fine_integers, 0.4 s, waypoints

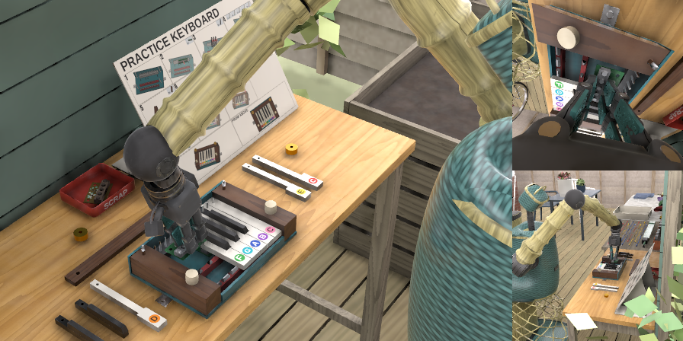R 546 220 80, -1 -31 -95, 100 -1 -1, 15. Camera -189 1018 1049, 47 -64 -61, -80 -59 0
54604,22026,8000,20609,20463,-3377,1478

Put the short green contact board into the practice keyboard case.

54548,22130,6933,20649,20544,-3494,0
